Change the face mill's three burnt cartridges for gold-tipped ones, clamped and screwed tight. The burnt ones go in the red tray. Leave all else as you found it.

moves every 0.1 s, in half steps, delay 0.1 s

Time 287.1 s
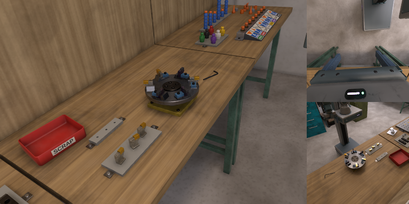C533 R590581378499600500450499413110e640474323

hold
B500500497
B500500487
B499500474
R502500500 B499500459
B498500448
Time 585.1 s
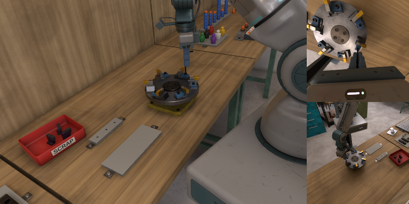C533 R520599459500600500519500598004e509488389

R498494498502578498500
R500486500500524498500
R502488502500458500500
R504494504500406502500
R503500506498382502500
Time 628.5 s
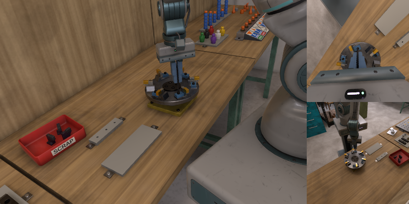C533 R509597427500600500405500468004e519471373

R494500498498376500500
R496500496498376502500
R498500496498376502500
R500500494498378502500e531494517
R499500492498378502500
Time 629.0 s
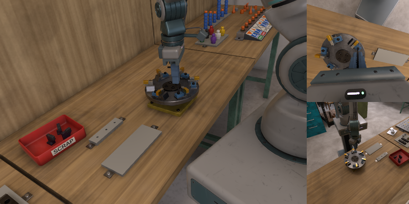C533 R508597426500600500486500401004e528469378

R501500492498376502500
R504500494498376502500
R504500496498376502500
R504500496498376502500e529498516
R506500497498376502500
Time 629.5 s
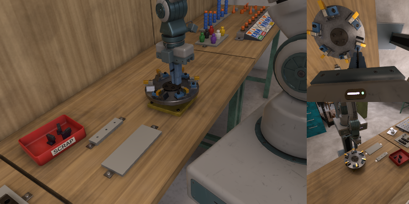C533 R509597425500600500582500443004e536467383

R506500499500384502500
R504500500500426502500
R502500500500470502500
hold
hold
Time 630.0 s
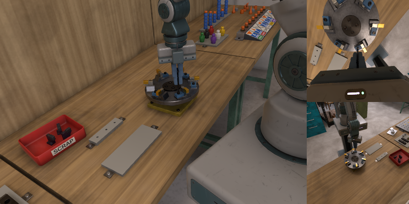C533 R510598425500600500600500506004e542467386

R500502500
R500504498
R500508498
R500512500
R500510500
hold
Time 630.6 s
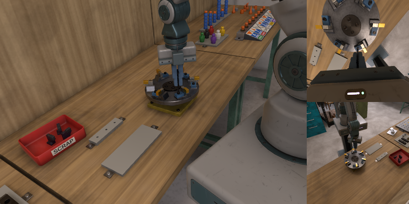C533 R510599424500600500600500505004e542468387

hold
R498504500500550498500
R496504502500600498500
R494504501500624498500
R496504504500626498500e459506481
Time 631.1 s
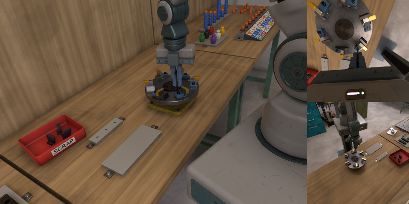C533 R509599424500600500593500463004e539468386

R498504504500626498500
R498504506502628498500
R500504506502628498500
R501504506500628498500
R501504506500626496500
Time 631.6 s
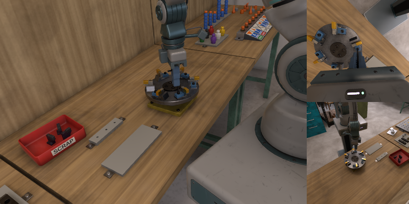C533 R508599426499600500508500400004e530469381

R504504504502626496500
R506504504502628496500e456512476
R506504502502628498500
R508504503500628498500
R508502501502626498500
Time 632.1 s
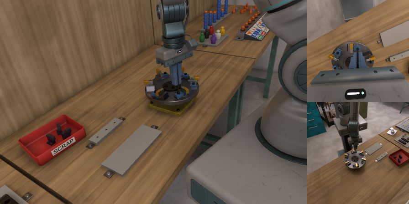C533 R508599427500600500414500449004e521471375

R508502499502626498500
R506502497502628496500e450522470
R506502497500628498500
R504502494500620498500
R504502494500592498500
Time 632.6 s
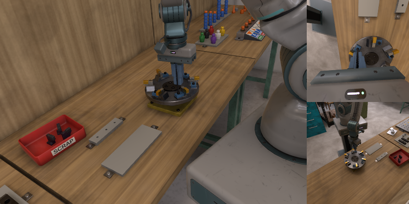C533 R510599427500600500417500555004e511475369

R502502496500562498500
R502502496500546500500
R500502496500542500500
R500502496500540498500e479514486
R500502496500540498500
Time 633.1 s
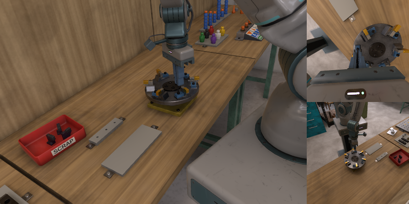C533 R510599426500600500455500589004e506478365

R500502496500540500500
R500502498500540500500
R500502498500532500500
R500500498500522498500
R500500498500516500500
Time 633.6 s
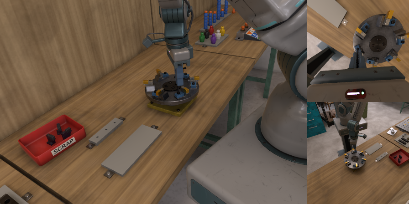C533 R510599426500600500485500599004e502480363

R500500498500514500500
R500500498500514500500
R498500498498514498500
R498500498498516498500
R500500498500516500500
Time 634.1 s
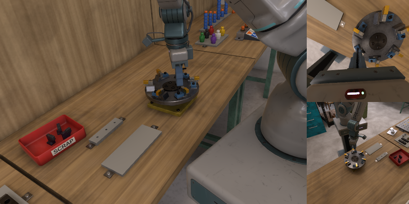C533 R510599425500600500496500600004e501481362

R500500498500514500500
R500500498500514500500
R500500498500516500500
R500500500500498500500
hold
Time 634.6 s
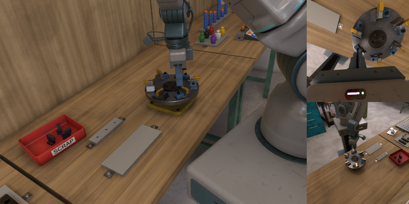C533 R510599425499600500507500600004e500482361

hold
hold
hold
R500492500500496500500
R498482500500492500500
R488458499500484500500
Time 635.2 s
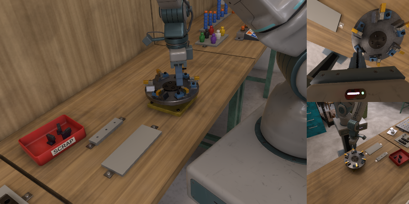C533 R510599425500600500501500600004e500482361

R472446498500470500500
R442458495498442500500
R416482491498414500500
R401498490498398500500e499500494
R399500488498396502500e494504500
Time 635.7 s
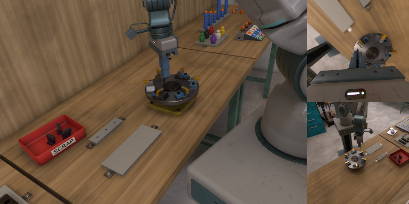C533 R497590424500600500454500589004e505477356

R399500488498396502500e492508505
R399500490498396502500
R399502490498396500500
R399504488498396500500
R399512488498396502500
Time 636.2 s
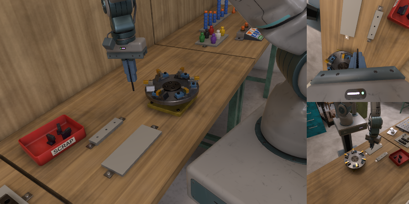C533 R471590420501600500401501515004e502479357

R405528488498400502500e472534524
R428560492498424502500e462548525
R456590494498452500500
R480592496500478502500
R496578500500494502500
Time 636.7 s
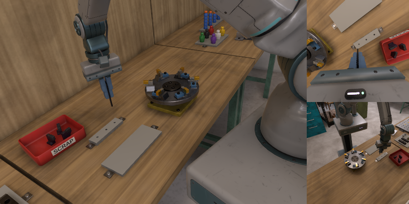C533 R452604418501600500413500450004e494489363

R502554498
R502536500
R500516500
hold
hold
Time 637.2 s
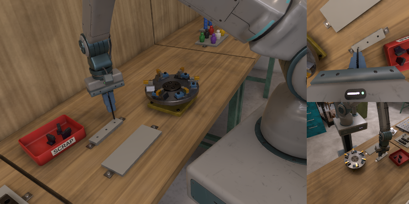C533 R452614418500600500413500450004e490496367

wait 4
R500506498
R500512494
R498514496
R498510500
R498506502
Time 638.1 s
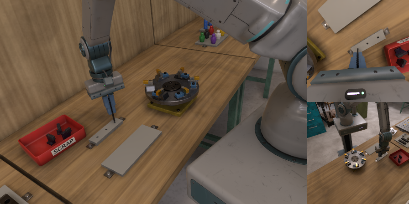C533 R451616417500600500413500450004e489497367

hold
hold
hold
R500502502
R500504502
R500504502
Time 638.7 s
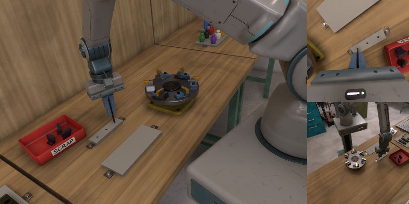C533 R451617417500600500413500450004e489498368

R500504502
R502506502
R502508500
hold
hold
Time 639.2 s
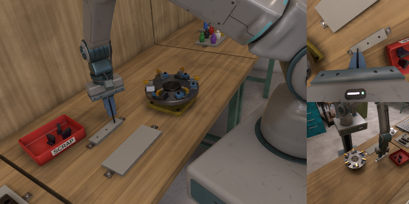C533 R451619418500600500413500450004e489499368

R500500500
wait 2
R502504500
R502506500500500500526
R500506500
hold
R500500500
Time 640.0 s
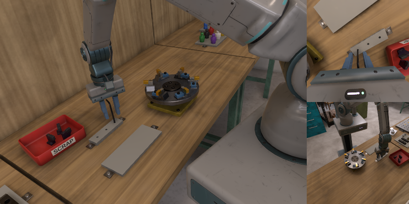C533 R451620418500600500413500450030e488499369

R502496500
R500478500
R500458500
R500454500
R500462500
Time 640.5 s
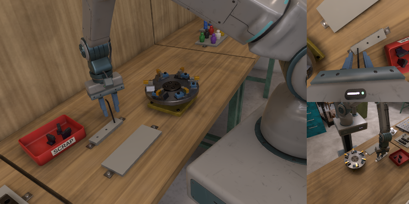C533 R451616418500600500413500450030e489497368

R498472500
R498476502
R500486502
hold
R500500500
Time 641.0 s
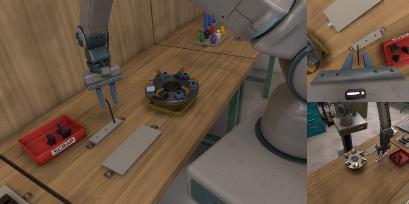C533 R451609418500600500413500450030e492493366

hold
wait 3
R496480500505518490500
R490464499512538479500
R482470497521562466500
R480486498530578458500
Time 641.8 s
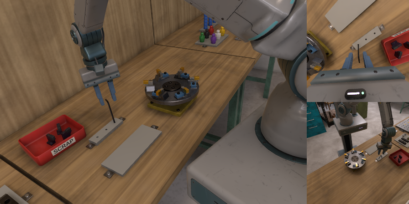C533 R450605418507600502408507462030e490494361

R476494500540584457500e431616440
R476494498547584460500e439624457
R476494496555582462500e450630478
R476494498559576463500
R476498498563566467500
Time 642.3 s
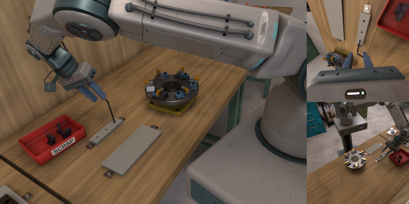C533 R444602416547587515416539538030e474521348

R478500498563558471500
R488512497554546478500
R502532502537530485500
R514538505521516492500
R519528508
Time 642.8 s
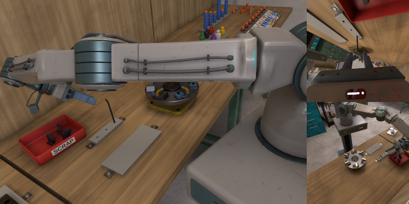C533 R440604415574563523453523585030e471549358

R518514505
hold
hold
hold
hold
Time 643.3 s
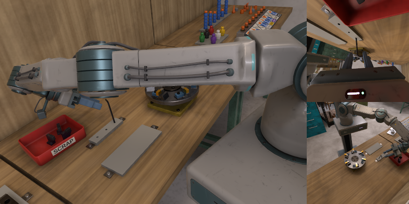C533 R443608416575562523456521587030e471551357

R500500500
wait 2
R512510501
R522520502498500500500
R526522502
R524518504
R522516504
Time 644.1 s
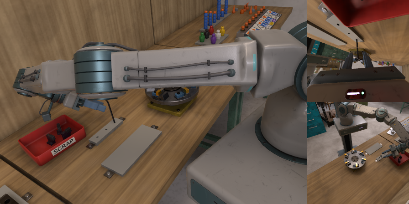C533 R447612416575562523456522587030e471551354

R520516506
R514510505
R506504502500500498470
hold
R500500500
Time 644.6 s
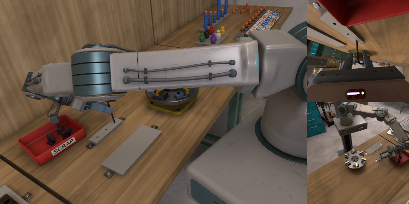C533 R451615417576561523456522587019e471551352

hold
hold
hold
R498474504
R495444508
R496412506
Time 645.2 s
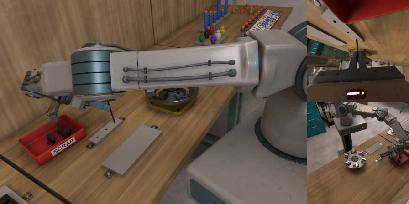C533 R450611418576561523456522587004e471550352

R498394502e503442484
R502382502498500502500e503436484
R511386507498500504500
R536412525493500513500
R565442544490502523500
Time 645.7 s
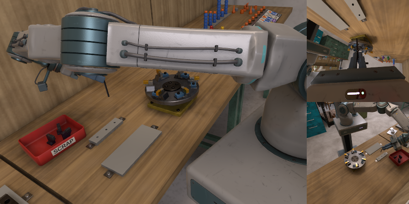C533 R451584420574564522455522587004e471534349

R586474557487502531500
R591494562485502537500
R591506562485502537500
R591506562485502537500e539424543
R591506562485502537500e544430556
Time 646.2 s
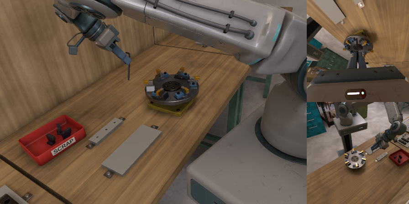C533 R473580435552584511451519585004e479511351

R591504562485504537500e550432568
R591502562485504537500e557436581
R589502562485502537500e565444588
R589502562485502537500e572454594
R589502562483502537500e576464599
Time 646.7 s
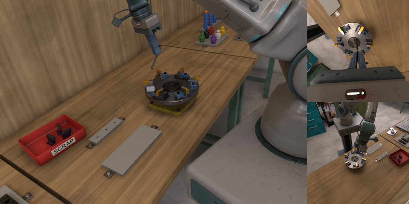C533 R496581451522598498447514584004e492494369

R589500562483504539500e580476603
R587500561483504539500
R587500561485504537500
R589500562485502537500
R589500564485504537500
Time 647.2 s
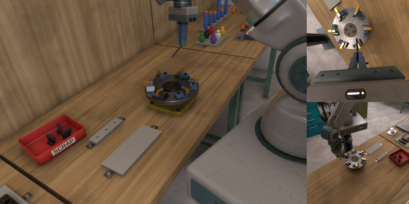C533 R519581468489598483446508584004e513489395

R591498564483504539500
R591496564483504539500e604556599
R591498564485504537500
R587512563485504535500
R579528559485504533500
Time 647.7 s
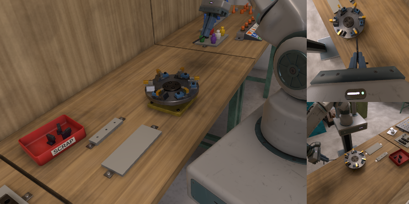C533 R543580484458586471446503584004e539500421

R557564539490502525500
R531596519495502514500
R508614505
R502620500e504574522
R502618498e499574518
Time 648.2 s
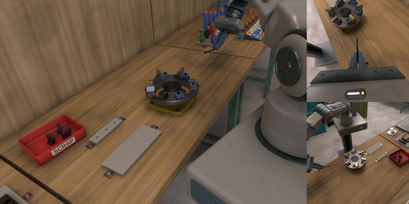C533 R553601492446577465447500584004e558523435

R500612498
R500588498
R500562500
R500540500
R500530500
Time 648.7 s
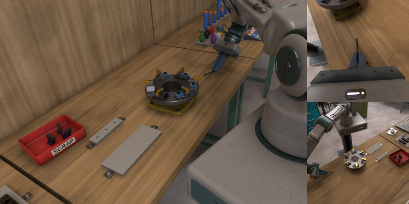C533 R553624492446577465447500585004e560539438

R500516500
R500504500
hold
hold
R500500500500500502517
hold
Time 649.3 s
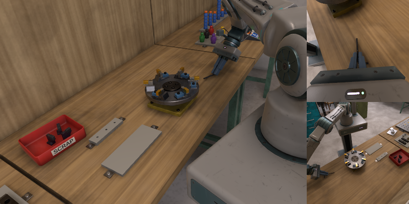C533 R553627492446577466447500585004e560542438

R500500500500500500500
hold
R500486500
R500462500
R502434500504500494538
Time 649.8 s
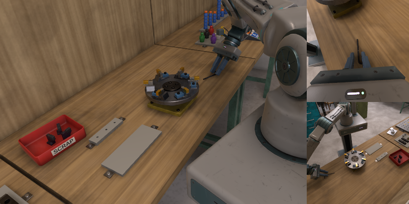C533 R553625492446577466447500585021e560542438

R502416500509500487500
R504406502512498479500e450408476
R506406504514498473500e442410469
R506416504514500475500e449422468
R504430502514500479500
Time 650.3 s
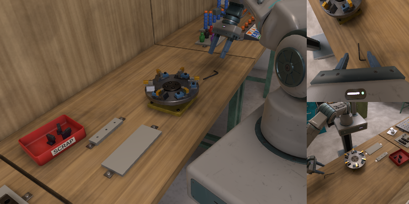C533 R554604492459587474446500584059e551521433

R504456502509500487500
R502480502
hold
hold
hold
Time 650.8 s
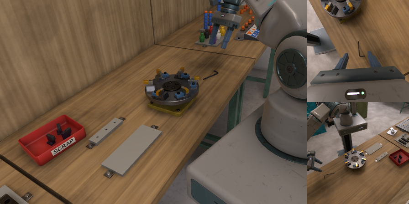C533 R555596493465591479447500585059e545512429

hold
hold
hold
hold
hold
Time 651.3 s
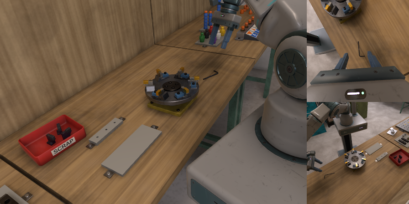C533 R555596493465591478447500585059e546512429

hold
hold
hold
hold
hold
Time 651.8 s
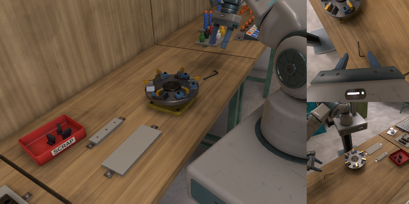C533 R555596493465591478447500585059e546512429

done
